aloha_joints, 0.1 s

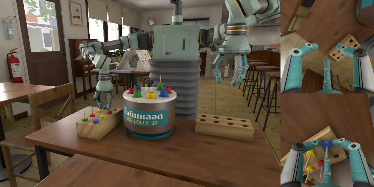R joints 69 66 -88 117 -134 94 93, 397 -341 804, 0 0 -100, -36 93 0, 35, tips 0 -26 146, 22 13 146, -22 13 146. L joints 111 33 -113 78 -102 100 -104, 579 240 1008, 0 0 -100, -39 -92 0, 56, tips 0 36 147, 31 -18 147, -31 -18 147. Torso joints 341. Base. Camera 1276 108 1129, -93 -26 -25, -27 96 -1
[1.935, 0.585, -1.968, 1.355, -1.775, 1.752, -1.822, 0.40, 0.000, 0.036, 0.147, 0.031, -0.018, 0.147, -0.031, -0.018, 0.147, 1.206, 1.153, -1.533, 2.046, -2.339, 1.644, 1.626, 0.25, 0.000, -0.026, 0.146, 0.022, 0.013, 0.146, -0.022, 0.013, 0.146, 0.341, 0.000, 0.000, 0.000]

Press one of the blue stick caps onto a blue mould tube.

[1.934, 0.584, -1.968, 1.354, -1.774, 1.752, -1.823, 0.40, 0.000, 0.036, 0.147, 0.031, -0.018, 0.147, -0.031, -0.018, 0.147, 1.204, 1.152, -1.534, 2.044, -2.339, 1.642, 1.627, 0.05, 0.000, -0.010, 0.140, 0.003, 0.002, 0.137, -0.003, 0.002, 0.137, 0.341, 0.000, 0.000, 0.000]
